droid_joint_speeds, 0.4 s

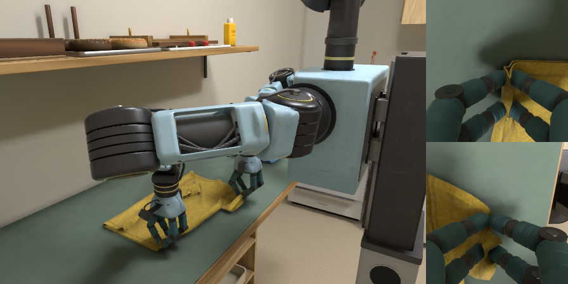R joints 87 35 -111 129 -106 74 96, 302 -79 837, -1 0 -100, -100 -1 1, 0, tips 19 -14 128, 19 0 125, -19 -3 128, -19 -19 130. L joints 97 62 -123 125 -102 67 65, 363 229 825, -1 0 -100, 100 1 -1, 0, tips 18 18 130, 19 3 128, -19 3 128, -19 19 129. Torso joints 682. Base. Camera -106 747 1315, 52 -80 -32, -84 -54 -1

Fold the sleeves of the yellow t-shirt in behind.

[0.09, 0.04, 0.15, -0.12, 0.27, 0.07, -0.22, 1.00, 0.000, 0.000, 0.000, 0.000, 0.000, 0.000, 0.000, 0.000, 0.000, 0.000, 0.000, 0.000, 0.04, -0.05, 0.07, -0.09, 0.17, 0.09, -0.09, 1.00, 0.000, 0.000, 0.000, 0.000, 0.000, 0.000, 0.000, 0.000, 0.000, 0.000, 0.000, 0.000, 0.000, 0.000, 0.000, 0.000]
